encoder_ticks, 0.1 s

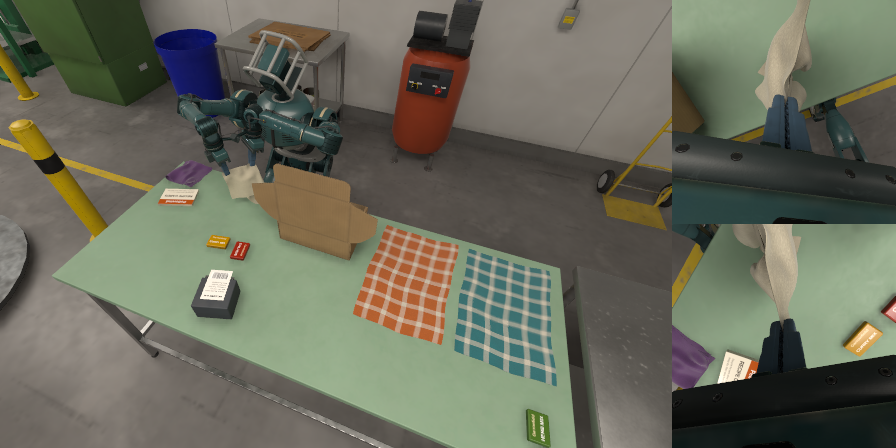R joints 117 13 -95 68 -60 100 91, 485 -31 1012, -9 7 -99, 56 83 1, 2. L joints 114 25 -80 105 107 -95 49, 393 32 1011, 17 -12 -98, -57 -82 0, 2. Torso joints 247. Base. Camera 1314 737 1857, -64 -23 -74, -36 93 2
3374,2195,965,2824,1368,3185,3088,2,3342,2337,1134,3247,3267,972,2602,2,247,0,0,2048

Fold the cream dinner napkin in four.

3378,2209,954,2817,1377,3175,3173,0,3318,2342,1146,3205,3259,961,2456,0,247,0,0,2048
